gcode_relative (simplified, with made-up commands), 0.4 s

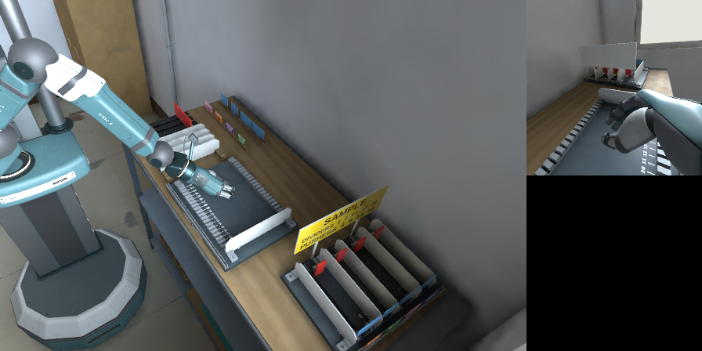R 459 521 118, -10 70 -71, 100 7 -7, 15, tips 16 32 124, 24 62 125, 7 62 125. Base. Camera 1097 117 948, -53 45 -72, 59 80 7

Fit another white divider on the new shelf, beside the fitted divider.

G91 G1 X0.0 Y0.0 Z0.0 A0.0 B0.0 C0.0 S14.3
M100 (base) -26.9 0.0 0.0
